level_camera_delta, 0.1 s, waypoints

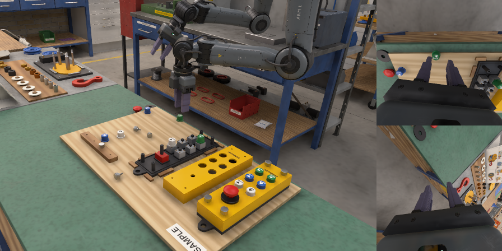R -110 381 1352, -53 84 -10, -80 -53 -26, 38. L 0 489 1072, 0 100 0, 51 0 -86, 37. Base. Camera 565, 2 47 88, 100 -5 0

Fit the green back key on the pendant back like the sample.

R500501500500500500500 L497510507501501500500 B500500500
